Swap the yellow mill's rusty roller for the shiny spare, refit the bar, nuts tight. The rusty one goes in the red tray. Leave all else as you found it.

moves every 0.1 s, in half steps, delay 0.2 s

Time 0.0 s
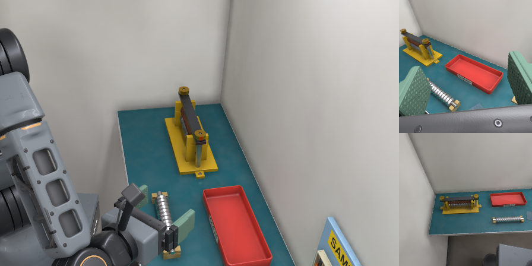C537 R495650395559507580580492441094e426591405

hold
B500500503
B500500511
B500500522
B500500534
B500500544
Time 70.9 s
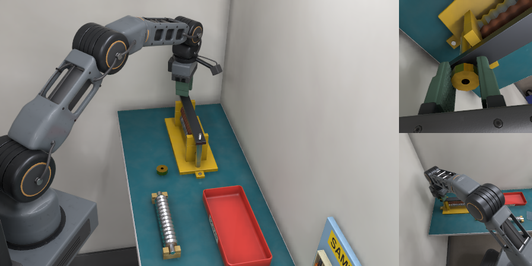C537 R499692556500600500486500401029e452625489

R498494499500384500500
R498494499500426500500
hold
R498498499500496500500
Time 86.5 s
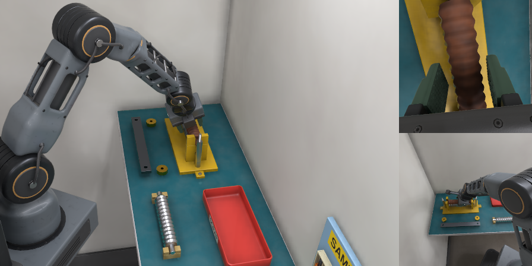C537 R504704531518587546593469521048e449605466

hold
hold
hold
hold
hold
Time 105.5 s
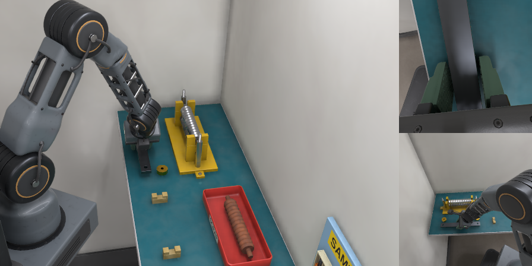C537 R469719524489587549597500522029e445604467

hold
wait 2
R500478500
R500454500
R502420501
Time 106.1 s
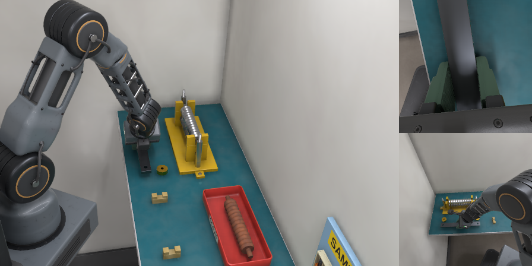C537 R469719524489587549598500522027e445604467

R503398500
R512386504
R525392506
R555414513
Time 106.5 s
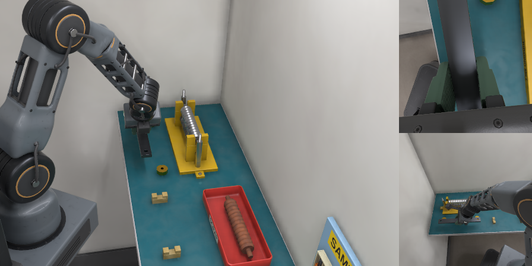C537 R469702524489587548597500522027e437598459

R580438519
R600466523
R605488522
R605504522
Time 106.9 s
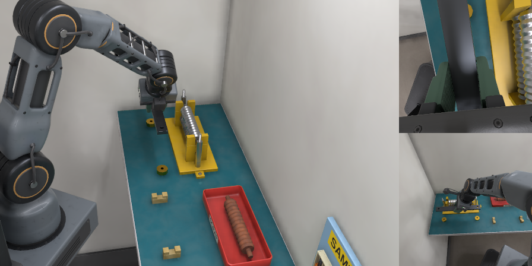C537 R481686527488587548597501523027e435596454

R595512522
R564520514
R531524505
R507516500
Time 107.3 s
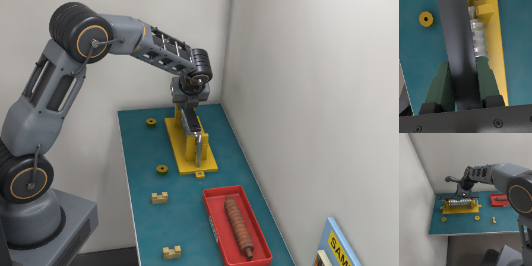C537 R502687532488587548597501523027e448603461

hold
hold
hold
hold
hold
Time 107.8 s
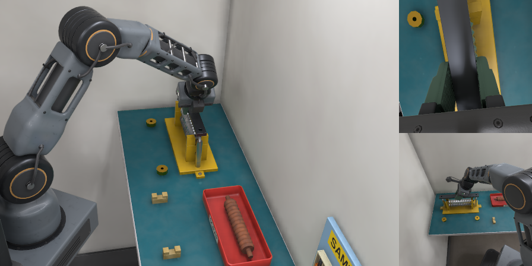C537 R504691532489587548597500522027e452606463

R500500500
R500504500
R500508500
R500510497
R500508497
R501508498
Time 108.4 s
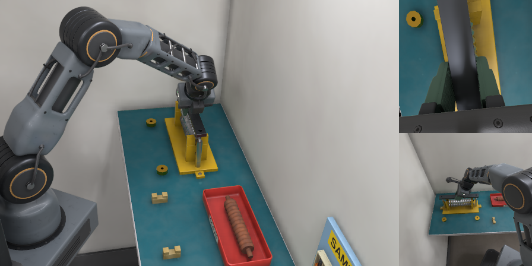C537 R504692532489587548597500522027e452606464

R500508500
R500510500
R498510499
R498508499
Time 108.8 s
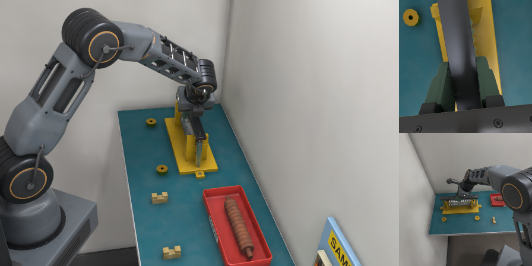C537 R504694532489587548597500522027e453607464

R498508499
R501508498
R501510498
hold
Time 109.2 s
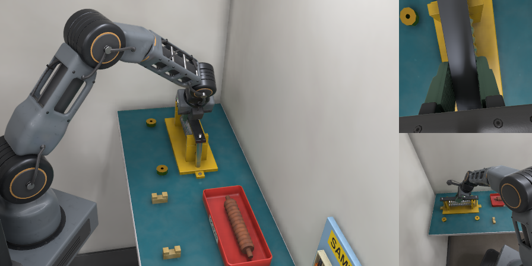C537 R504697532489587548597500522027e454608465

R498502499
hold
hold
R500498500500500500500
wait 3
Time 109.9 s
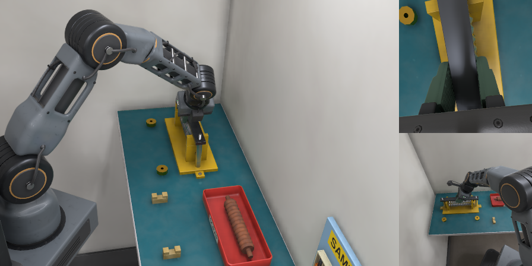C537 R504698532489587549597500522027e454608465

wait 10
R500500500500500500516
hold
hold
hold
hold
hold
hold
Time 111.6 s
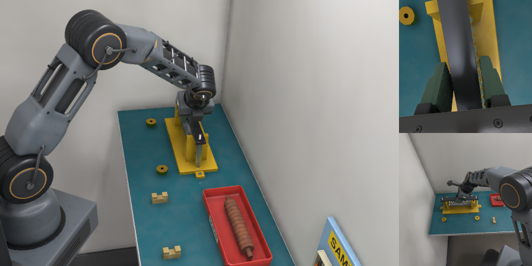C537 R504698532489587549597500522039e454608465

hold
R503482490500496497500
R501464481496488492500
R483452490491468481500
R459456512487448471500
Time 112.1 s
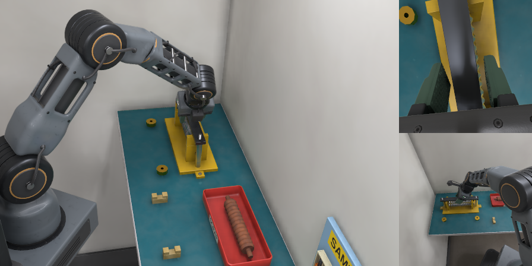C537 R504697531489587549597499523043e454608464

R436474540483434465500
R423494558480428466500
R419510567478424469500
R419518567477422474500
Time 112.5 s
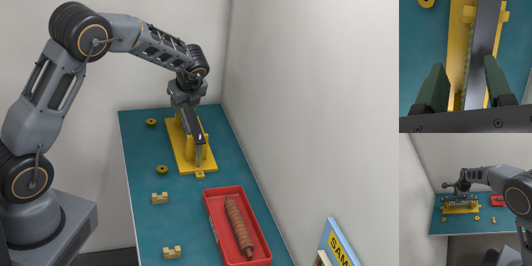C537 R497688533491592538583486554043e447603464

R427538560475420477500
R439560550475418480500
R459582532476426485500
R475590517480438490500
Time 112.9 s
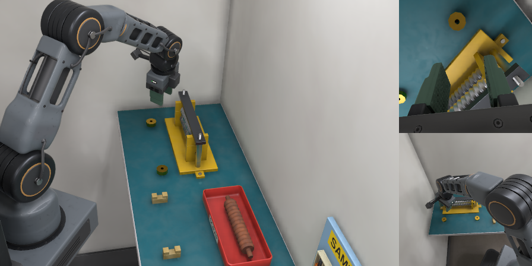C537 R480693547496598517537485592043e441607475

R489576505486456495500
R497550500494474498500
R501522498498488499500
hold
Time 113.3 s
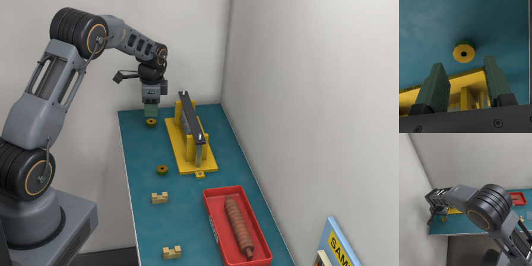C537 R474709551500600501491499600043e442616486

R500500500
hold
R500504500
R501520498
R500536497499502502500
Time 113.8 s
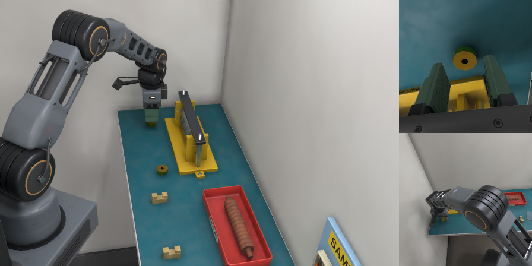C537 R475712551500600501486499599043e442618488

R500542497
R500536500
R500520500
R500506500
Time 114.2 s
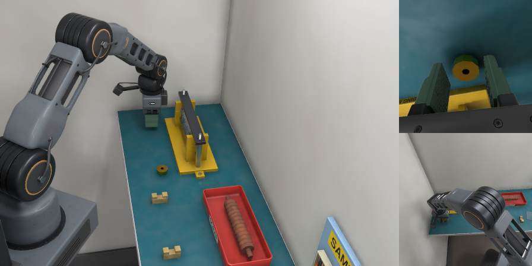C537 R475718551499600500487500599043e443620490

hold
R500500500500500500477
hold
hold
hold
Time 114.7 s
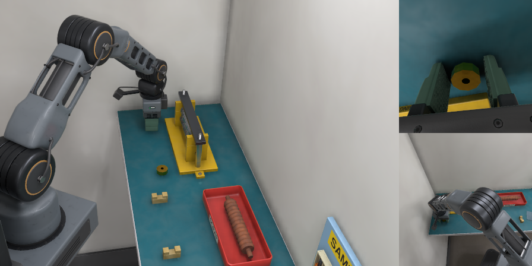C537 R475721551500600500487500599043e444622491

hold
hold
hold
hold
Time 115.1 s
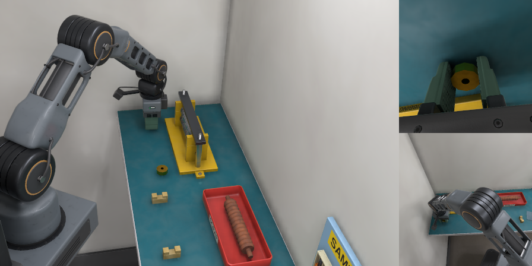C537 R475721551499600500487500599029e444622491

R500484500500480500500
R500468500500456500500
R500446500500430500500
R500430500500410500500
R500420500500398500500
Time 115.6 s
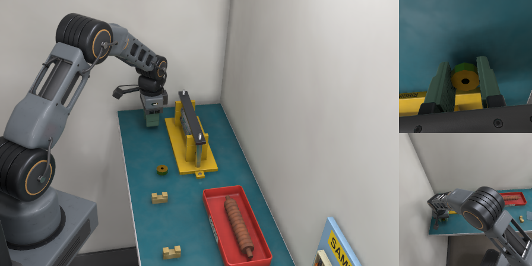C537 R474717551499600500466500594029e443620490

R502420501500394500500
R504426501498392499500
R508432503498392499500
R512442504500394500500
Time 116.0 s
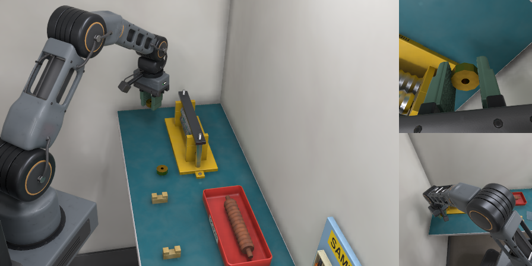C537 R475701551500600500412500547029e441614485

R519450504500394500500
R525460506500392500500
R530468507500394500500
R534476507500394500500
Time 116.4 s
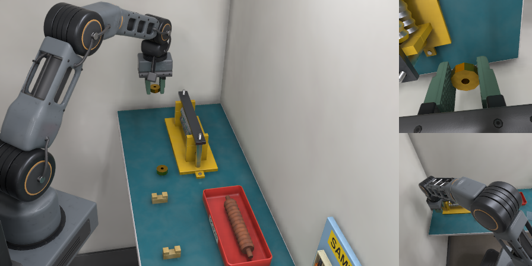C537 R478689552500600500404500472029e440611482

R539482508500394500500
R543490509500392500500
R547496510500392500500
R547500510500394500500
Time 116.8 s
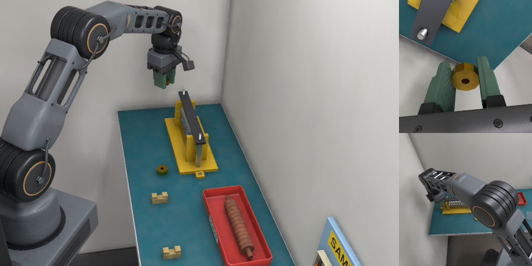C537 R485684553500600500451500413029e443613483

R545504510500394500500
R540510509500396500500
R534518507500404500500
R522520504501426498500
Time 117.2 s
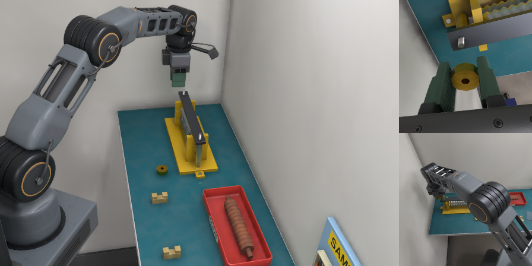C537 R495684555499600500525500403029e448620486

R510520503501452498500
R502512501500476500500
hold
R500500500500498500500
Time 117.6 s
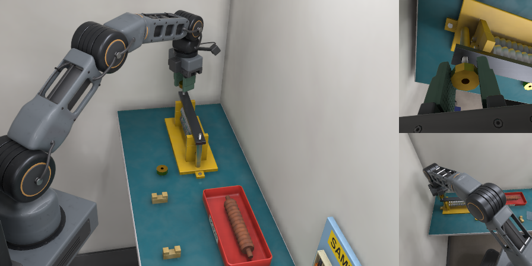C537 R499688556500600500567500425029e451624488

hold
hold
hold
R498504499
R498508499
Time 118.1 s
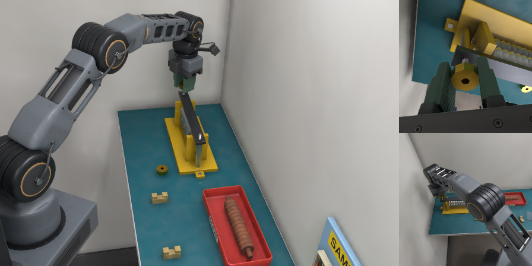C537 R499689556500600500568500427029e452625488

R500512500
R500512500
R500514500
R500510500
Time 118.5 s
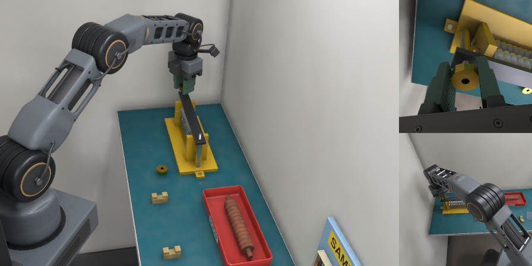C537 R499691556500600500568500427029e452625488

R500506500
hold
hold
R498502499500548500500
R498500499500596500500
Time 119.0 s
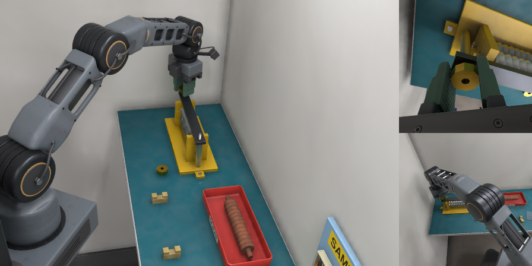C537 R499692557500600500568500427029e452625489

R498500499500620500500
R498500499500620500500
R498500499500622500500
R498500499500620500500
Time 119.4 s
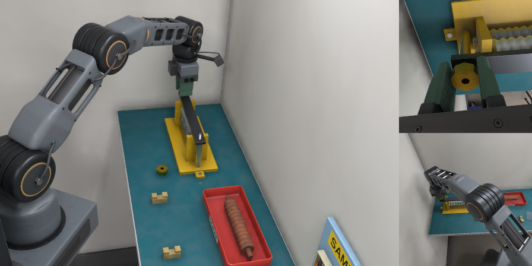C537 R499692557500600500520500402029e452625489

R498500499500620500500
R498500499500620500500
R498500499500622500500
R498500499500622500500
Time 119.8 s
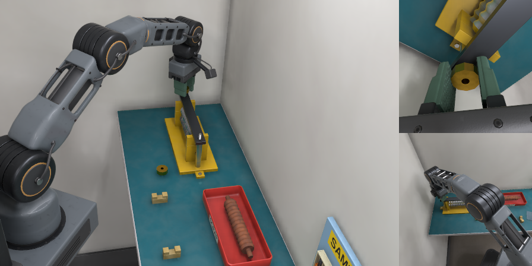C537 R499692557500600500439500421029e452625489

R498500499500620500500
R498500499500620500500
R498500499500622500500
R498500499500622500500
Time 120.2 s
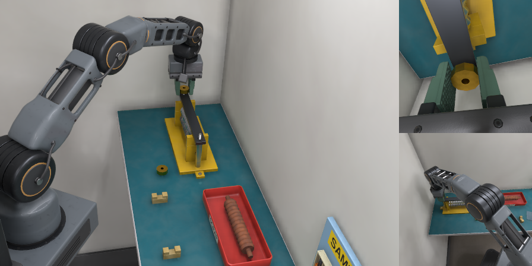C537 R499692557500600500400500495029e452625489

R498500499500620500500
R498500499500620500500
R498498499500622500500
R498500499500620500513
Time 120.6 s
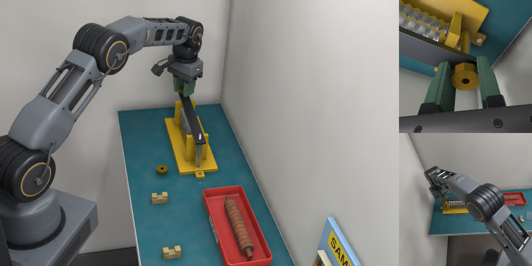C537 R499692557500600500432500573029e452625489

R498500499500620500500
R498498499500614500500
R498498499500572500500
R498498499500520500500
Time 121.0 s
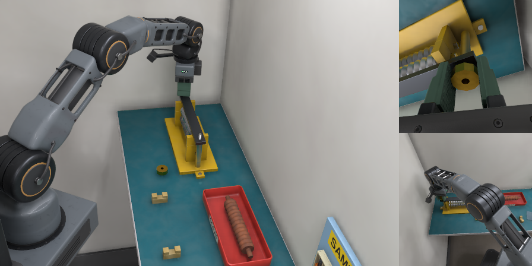C537 R499692557500600500512500599029e452625489

R500500500500458500500
R500500500500408500500
R500500500500384500500
R500500500500382500500
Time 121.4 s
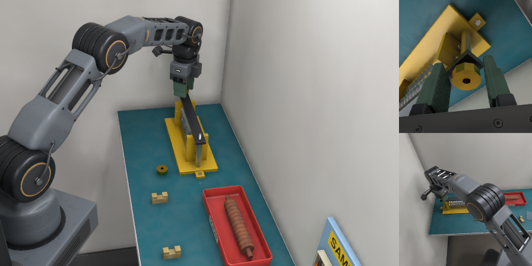C537 R498692556500600500531500595042e452625488

R500500500500380500500
R500500500500378500500
R500500500500380500500
R500500500500382500500
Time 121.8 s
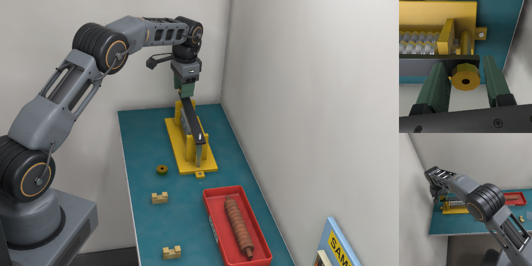C537 R498692556500600500449500586042e452625488

R500500500500380500500
R500500500500380500500
R500500500500380500500
R500500500500380500500
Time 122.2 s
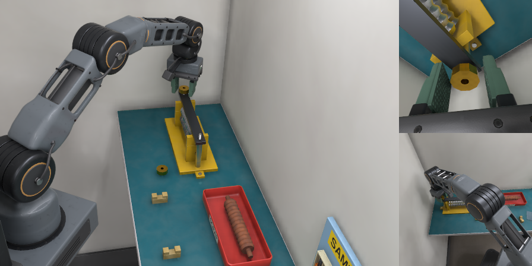C537 R498692556499600500401499517042e452625489

R500500500501380498500
R500500500501380498500
R500500500500380500500
R500500500500380500500
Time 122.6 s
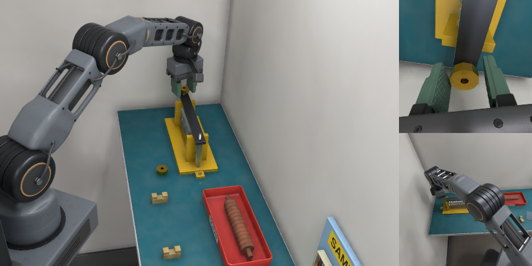C537 R499692556500600500423500436042e452625488

R500500500500380500500
R500498500500380500477
R500500500500380500500
R500500500500388500500
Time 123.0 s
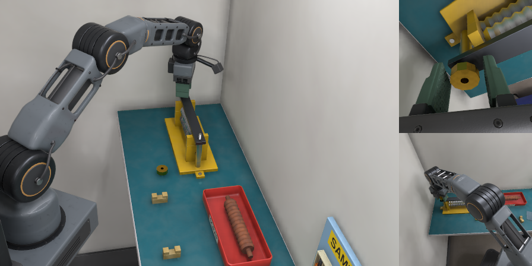C537 R498692556500600500499500400042e452625488

R500500500500428500500
R500500500500472500500
hold
hold
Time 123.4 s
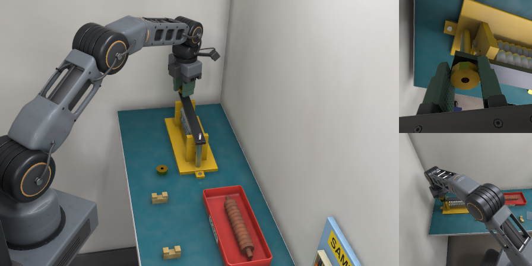C537 R498692556500600500566500425030e452625489

hold
hold
R500500500500548500500
R500500500500598500500
R500500500500618500500
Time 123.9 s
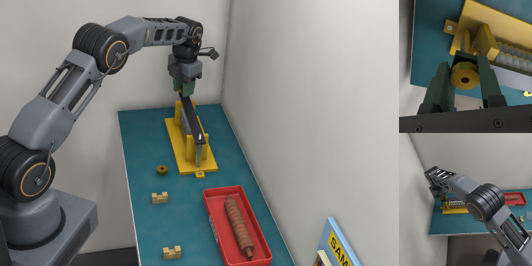C537 R498692556500600500566500425030e452625488

R500500500500620500500
R501500498500620500500
R501500498500620500500
R501500498500620500500
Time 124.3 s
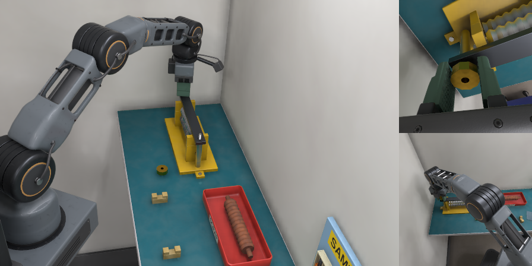C537 R498692557500600500488500401030e452625489

R500500497500620500500
R500500497500620500500
R500500497500620500500
R500500497500620500500
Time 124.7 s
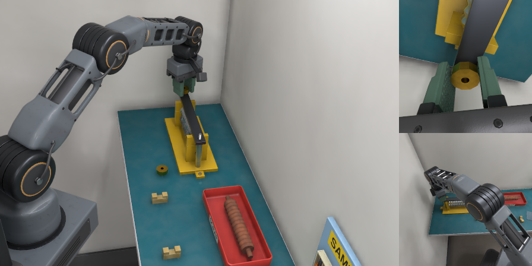C537 R499692557500600500417500445030e452625489

R498500496500620500500
R498500496500622500500
R498500496500620500500
R498500496500620500500
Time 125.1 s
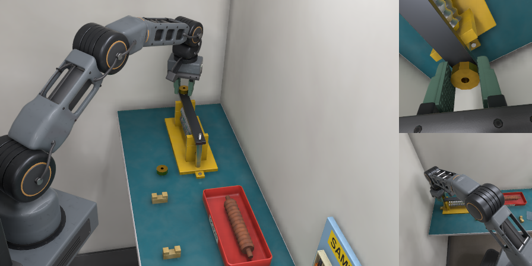C537 R499693557500600500404500528030e452625489

R498500496500620500500
R497500498500620500500
R497500498500620500512
R497500498500620500500
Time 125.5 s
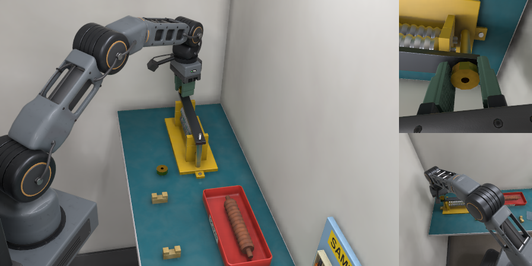C537 R499693557500600500459500591030e452625489

R497500498500612500500
R497500498500572500500
R497500500500522500500
R500500500500456500500
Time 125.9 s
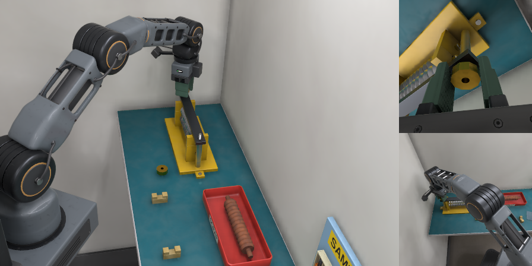C537 R499693556500600500538500593036e452625489

R500500500500408500500
R500498500500384500500
R500500500500380500500
R500500500499380502500
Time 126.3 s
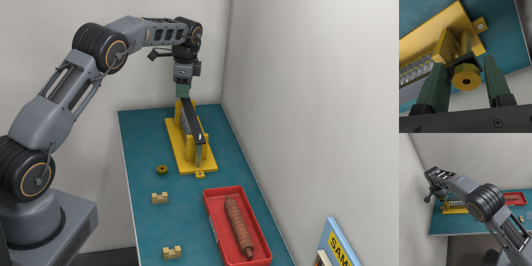C537 R498693556500600500501500600042e452625489

R500500500499380502500
R500500500500380500500
R500500500500380500500
R500498500500380500500
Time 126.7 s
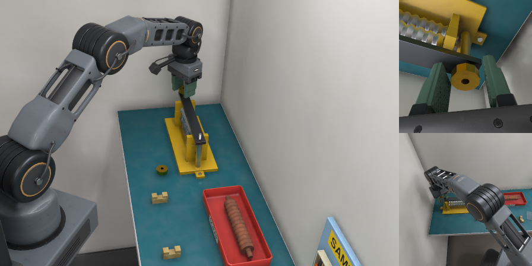C537 R498693556500600500424500565042e452625489

R500500500500380500500
R500500500500380500500
R500500500500380500500
R500500500500380500500
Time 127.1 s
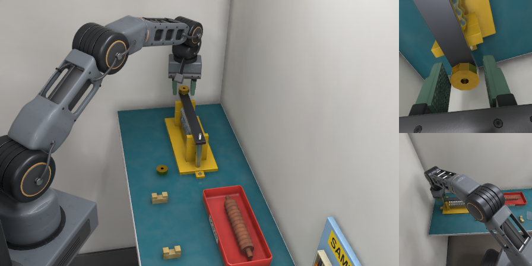C537 R498693556500600500401500484042e452625489

R500500500500382500500
R500500500500380500500
R500500500500380500500
R500500500500380500500
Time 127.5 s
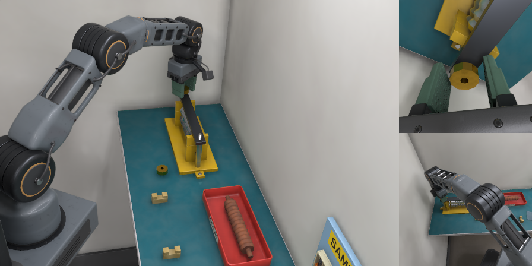C537 R499692556500600500447500415042e452625488

R500500500500380500477
R500500500500380500500
R500500500500388500500
R500500500500428500500
